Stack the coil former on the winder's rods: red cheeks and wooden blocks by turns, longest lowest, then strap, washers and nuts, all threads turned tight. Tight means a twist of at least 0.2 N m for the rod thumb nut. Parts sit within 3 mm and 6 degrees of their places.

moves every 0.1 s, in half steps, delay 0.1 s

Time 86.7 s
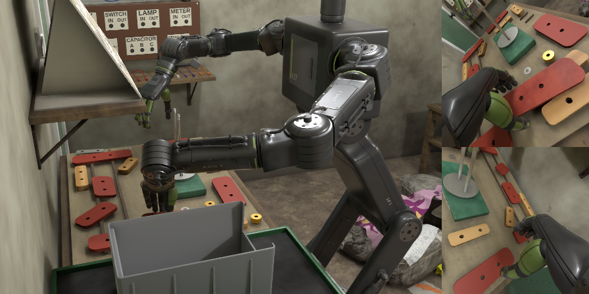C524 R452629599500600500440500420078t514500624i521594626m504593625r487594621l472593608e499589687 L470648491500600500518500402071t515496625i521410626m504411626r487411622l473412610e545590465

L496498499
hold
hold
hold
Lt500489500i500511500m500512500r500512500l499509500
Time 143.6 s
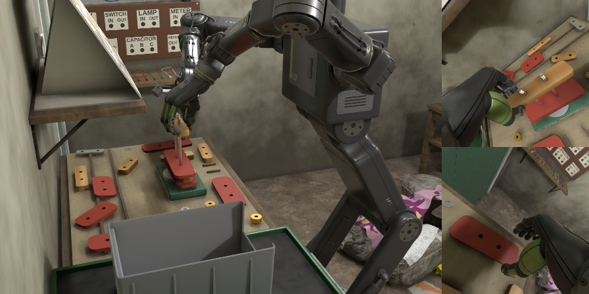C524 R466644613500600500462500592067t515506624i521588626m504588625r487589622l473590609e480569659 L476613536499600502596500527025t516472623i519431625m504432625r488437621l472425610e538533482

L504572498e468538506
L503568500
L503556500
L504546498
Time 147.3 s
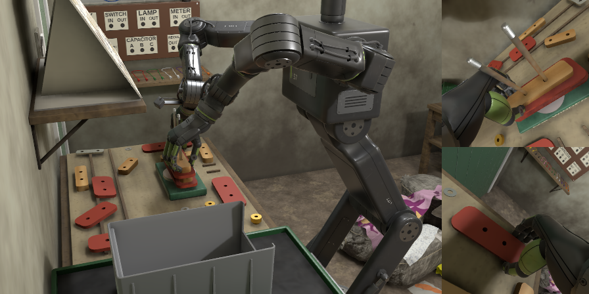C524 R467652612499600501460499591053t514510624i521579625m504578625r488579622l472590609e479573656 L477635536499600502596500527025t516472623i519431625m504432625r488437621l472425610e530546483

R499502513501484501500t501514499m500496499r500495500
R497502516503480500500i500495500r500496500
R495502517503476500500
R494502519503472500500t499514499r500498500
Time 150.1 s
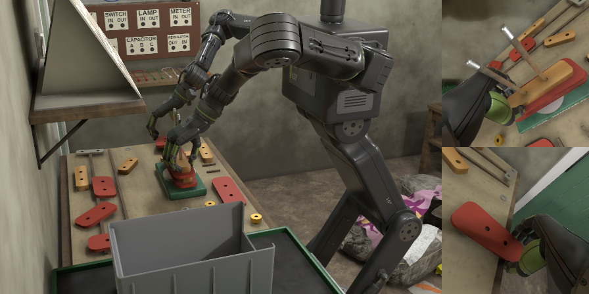C524 R453652626497600500401497489051t513512624i522580625m504577625r488574622l472590609e503572694 L476635536499600502596500527025t516472623i519431625m504432625r488437621l472425610e530546483

hold
Rt502505500i500497500
hold
Rt501502500i500499500
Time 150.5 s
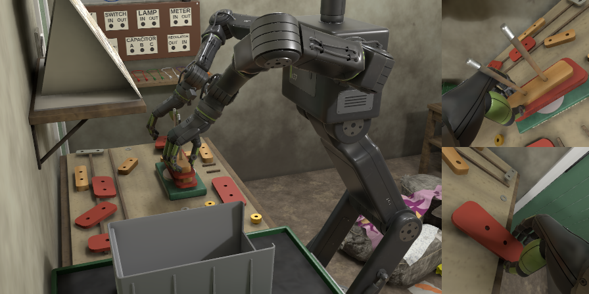C524 R453652625497600500401497489051t514512624i521580626m504577625r488574622l472590609e503572694 L477635536499600502596500527025t516472623i519431625m504432625r488437621l472425610e530546483

Rt499500500i499500500
Rt499498500i500502500m500502500r500502500l500502499
Rt500496500i500505500m500505500r500505500l500504498
Rt500493500i500507500m500511500r500513500l500506498
Rt501496500m500512500r500513500l499504499
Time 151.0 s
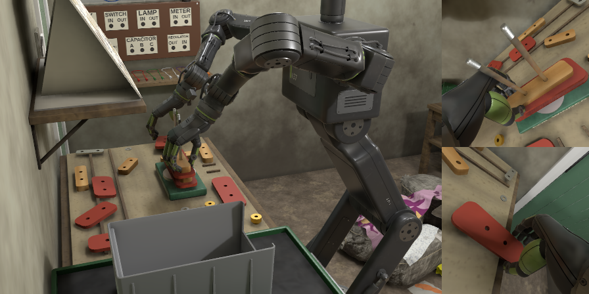C524 R453652625497600500401497489055t513510624i521582626m504579625r488576622l473590609e503572694 L476635536499600502596500527025t516472623i519431625m504432625r488437621l472425610e530546483

Rt501498500m500507500r500509500l499500500
Rm500501500l500497501
hold
R501500499499500499500
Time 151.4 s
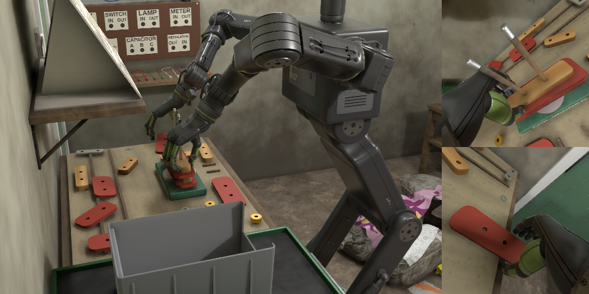C524 R453652625497600500401497489067t514506624i521587626m504588625r488588622l472591609e503572694 L476635536499600502596500527025t516472623i519431625m504432625r488437621l472425610e530546483

R501500499500500497500
R503500500501500496500
hold
hold
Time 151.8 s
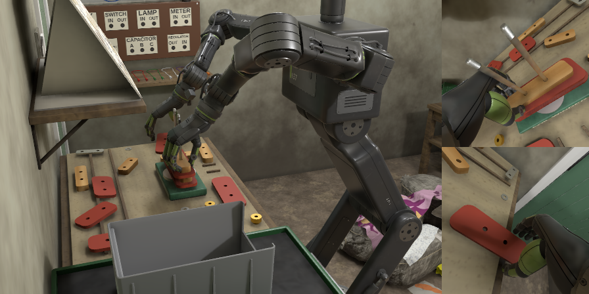C524 R453653625500600500401500489067t514506624i521587626m504588625r488588622l473590609e503572693 L476635536499600502596500527025t516472623i519431625m504432625r488437621l472425610e530546483

hold
R504496498500504500500t501512500i500489500m500488500r500489500l500487500
R507494498500506500500
R507496498t500511500i500490500m500490500r500489500
Rt501512498i500496499m500499499r500498500l500501500
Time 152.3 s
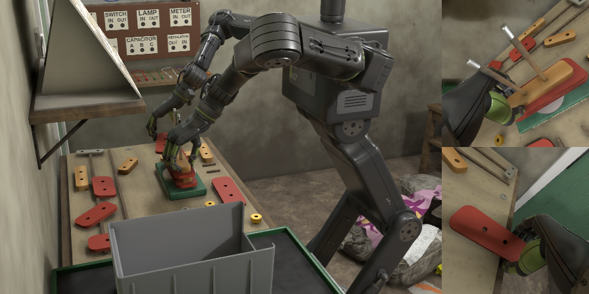C524 R454653625500600500400500491052t515512625i521580626m504579626r488578622l473578609e503572693 L476635536499600502596500527025t516472623i519431625m504432625r488437621l472425610e530546483

Rt502532493i500487498m500495498l500502500
Rt504548484i500477495m500489497r500499499
Rt504547483i499475494m500487496r500494499l501504500
Ri499474494m501486496
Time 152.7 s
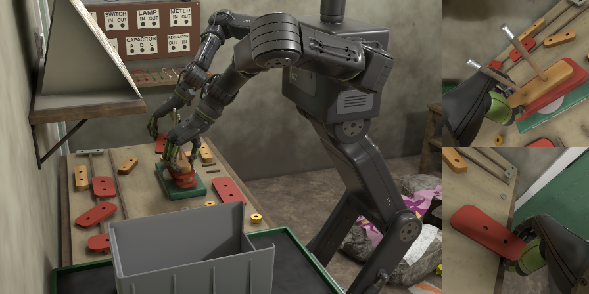C524 R454653625500600500400500491050t515516624i521581626m504581625r487579622l473579609e503572693 L476635536499600502596500527025t516472623i519431625m504432625r488437621l472425610e530546483

hold
Rt504544484m501486497l499504500
hold
Rt503544483
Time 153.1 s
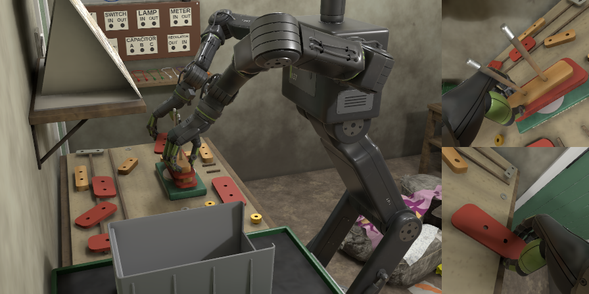C524 R454653625500600500400500491049t516516624i520581625m504581625r487578622l473585609e503572693 L476635536499600502596500527025t516472623i519431625m504432625r488437621l472425610e530546483

Rr501495499
hold
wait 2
R503482497 Lt501478493i500514496m500507498r500501500
R504464496 Lt500501500i500501500m500501500r500501500
